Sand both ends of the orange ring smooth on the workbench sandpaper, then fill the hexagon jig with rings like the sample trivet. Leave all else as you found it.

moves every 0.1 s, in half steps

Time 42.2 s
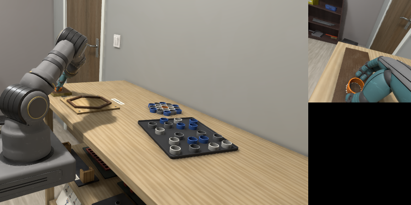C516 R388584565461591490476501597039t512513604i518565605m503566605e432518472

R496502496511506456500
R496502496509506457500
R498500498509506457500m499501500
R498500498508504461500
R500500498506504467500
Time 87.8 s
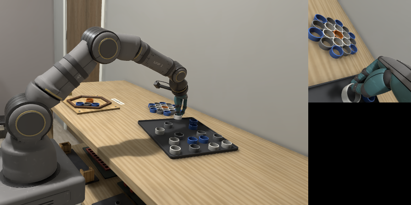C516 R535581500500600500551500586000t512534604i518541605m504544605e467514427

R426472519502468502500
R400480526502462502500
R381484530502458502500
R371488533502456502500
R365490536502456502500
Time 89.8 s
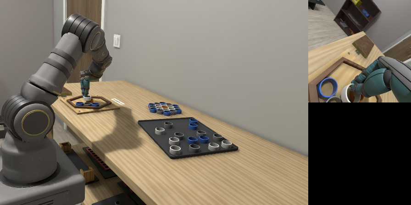C516 R430580527495600504434494575000t512533605i517541605m503543605e452508433

R480502504t504512496i500497499
hold
hold
hold
hold
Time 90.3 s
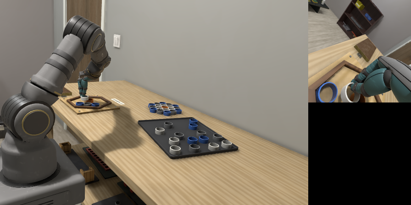C516 R429580527495600504432493573000t513534604i518542605m503543605e453509434

R502504500498500500500
R500508502496500500500
R500516502
R500522500496500500500
R504522498
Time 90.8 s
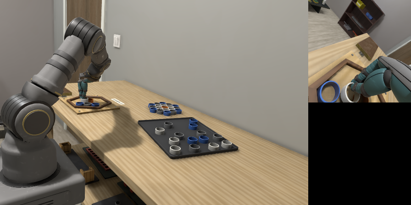C516 R429583528494600502432495573000t513534604i518542605m503543605e453510436

R506520495t502509497m500498499
R505512493t501503499i500499500m500499500
R505508493t500499500i500501500m500501500
Rt500499500i500502501
Rt500498500m500502500
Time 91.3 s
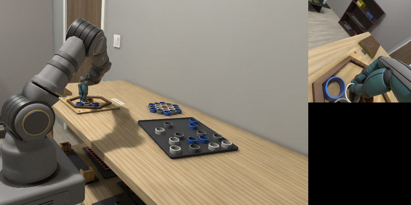C516 R429586527494600501432495573000t513532605i518543606m503544605e454511436

Rt500498500i500504501m500503500
Rt500495500i500507500m500506500
Rt500494500i500510500m500506500
Rt500496500
Rt500499500i500504500
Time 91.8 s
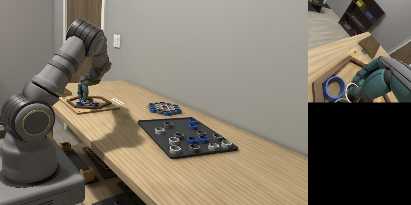C516 R429586527494600501432495573012t512526605i518552606m503550605e454511436

R500496500t500501500m500501500
R500482500e488492497
R504468498
R515460492500508500500
R531462486500516500500
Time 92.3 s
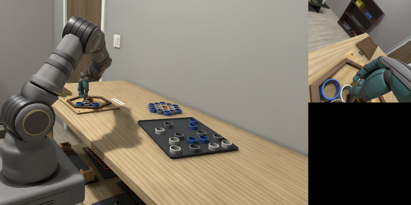C516 R430581526494600501434495575011t512527605i518551606m503551605e452509435

R556472475500528498500
R578480465500536498500
R601486454498540498500
R613490449498542500500
R621494446498542498500
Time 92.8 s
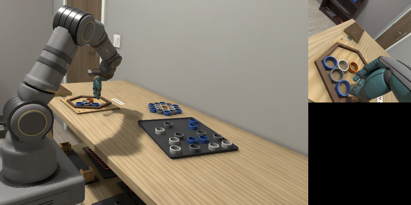C516 R449577518496600502457496590011t512527605i518551606m503551605e450503425

R621496446498542498500
R623498446498540498500
R621498448498540498500
R623500448498542498500
R621502446498542498500
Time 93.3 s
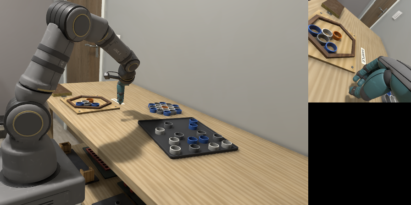C516 R476577507498600502487498599011t512527605i518551606m503551605e449500417

R621504446498542498500
R621506446498542498500
R621508448498542498500
R621510448498542498500
R621512448498542498500
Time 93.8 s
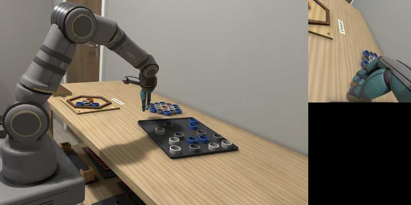C516 R502578495499600501518499598011t512527605i518551606m503551605e452501415

R619512448498542498500
R611514451500542498500
R598514457500540498500
R575514467498534498500
R552510478498528498500
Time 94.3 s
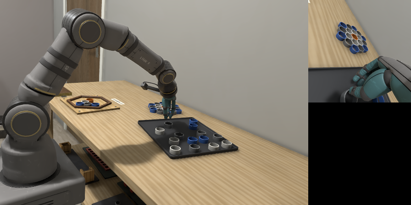C516 R524581486499600500546500589011t512527605i518551606m503551605e458504416

R529506487
R513502494500508498500
hold
R500500500
hold
hold
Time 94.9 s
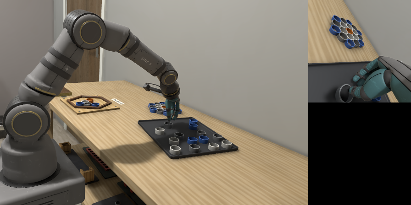C516 R526582485500600500551500586011t512527605i518551606m503551605e459504417

hold
R498500500
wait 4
R500506500
R500514500
R500522500
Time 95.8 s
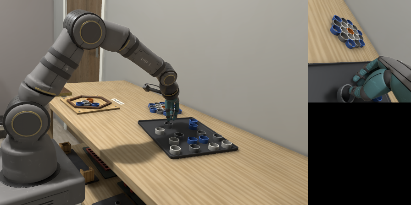C516 R526583485500600500551500586011t512527605i518551606m503551605e459505417

R502522500
R502518500
R502510500
R500504500
hold
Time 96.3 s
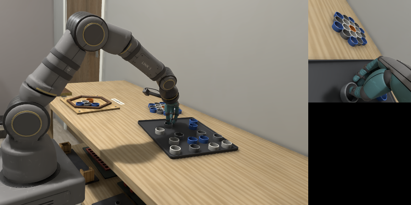C516 R526586485500600500551500586011t512527605i518551606m503551605e460505417

Rt500504500i500495500m500497500
R500500500t500506500i500493500m500495500
Rt500506500i500493500m500495500
R502502500t500506500i500493499m500495500
Ri500496499
